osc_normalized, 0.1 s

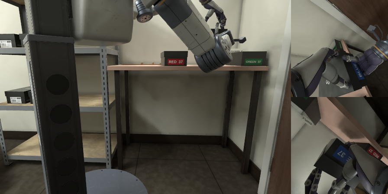R 761 -33 1002, 48 58 66, 43 50 -75, 96, tips 15 -36 107, 21 130 107, 4 131 108, -13 131 104, -31 125 84. L 740 -45 1048, 22 26 -94, -79 61 -2, 96, tips 15 13 122, 21 -103 125, 4 -106 125, -13 -107 122, -28 -104 102. Base. Camera -214 -601 854, 61 76 -21, 78 -63 0

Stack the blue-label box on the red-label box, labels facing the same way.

[0.000, 0.000, 0.000, 0.000, 0.000, 0.000, -1.00, 0.000, 0.000, 0.000, 0.000, 0.000, 0.000, 0.006, -0.005, 0.005, 0.000, 0.000, 0.000, 0.000, 0.000, 0.000, 0.000, 0.000, 0.000, 0.000, 0.000, 0.000, -0.82, -0.001, 0.012, -0.006, 0.000, 0.000, 0.000, 0.000, 0.000, 0.000, 0.000, 0.000, 0.000, 0.000, 0.000, 0.000, 0.000, 0.000, 0.000]
